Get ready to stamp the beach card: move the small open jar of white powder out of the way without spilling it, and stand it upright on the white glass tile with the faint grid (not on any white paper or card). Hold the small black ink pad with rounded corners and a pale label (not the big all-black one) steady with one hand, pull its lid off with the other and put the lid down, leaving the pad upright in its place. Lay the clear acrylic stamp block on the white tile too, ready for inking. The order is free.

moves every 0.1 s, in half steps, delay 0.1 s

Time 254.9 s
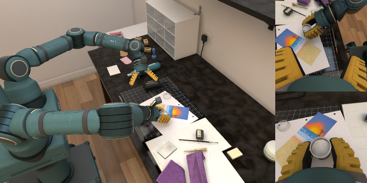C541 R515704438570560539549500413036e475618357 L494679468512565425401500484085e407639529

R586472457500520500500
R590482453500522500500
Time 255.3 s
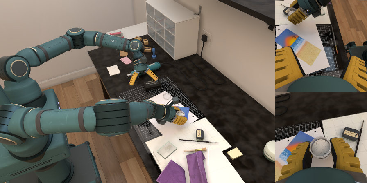C541 R536698427576560527533500406036e474613356 L494679468512565425401500484085e407639529

R590502453500522500500
R590506453500522500500
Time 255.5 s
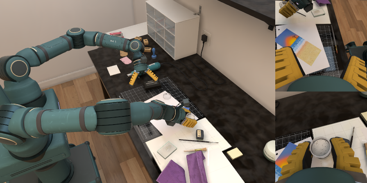C541 R546697422577560520525500403036e474613357 L494679468512565425401500484085e407639529

R588512455500520500500
R580522458500518500500
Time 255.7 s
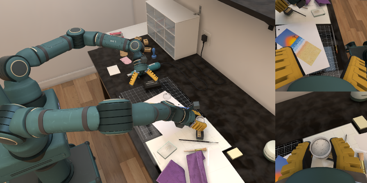C541 R556698417579560514517500401036e475616359 L494679468512565425401500484085e407639529

R564528468498516498500
R542530480498510498500
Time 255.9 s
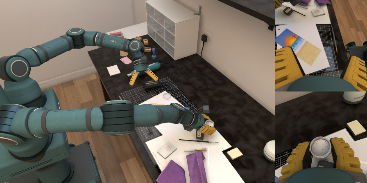C541 R565701412580560509511500401036e476620362 L494679468512565425401500484085e407639529

R520528491500506500500
R507516495
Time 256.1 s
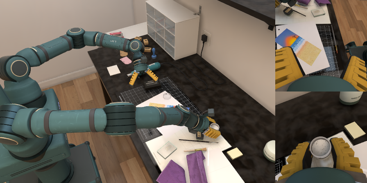C541 R569704411580560506507500400036e477624364 L494679468512565425401500484085e407639529

R500506500
hold
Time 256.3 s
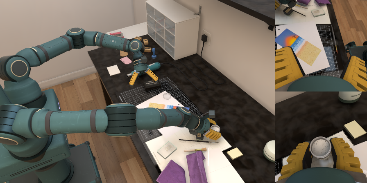C541 R569705410580560505506500400036e477626365 L494679468512565425401500484085e407639529

hold
hold
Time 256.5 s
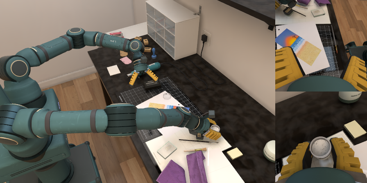C541 R569705411580560505507500400036e477626365 L494679468512565425401500484085e407639529

hold
hold
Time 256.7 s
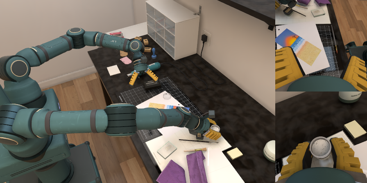C541 R569705411580560505507500400036e477626365 L494679468512565425401500484085e407639529

R500508500
R500516500
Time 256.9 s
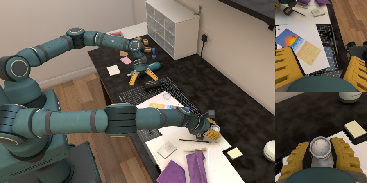C541 R569705411580560505507500400036e477626365 L494679468512565425401500484085e407639529

R500518498
R500514500
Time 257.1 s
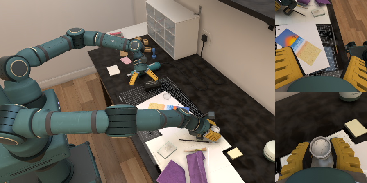C541 R569708410580560505507500400036e477628365 L494679468512565425401500484085e407639529

R500512500
R500508500500500500523
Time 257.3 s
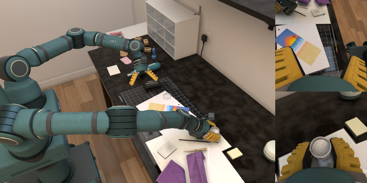C541 R569709411580560505507500400036e477629365 L494679468512565425401500484085e407639529

hold
hold
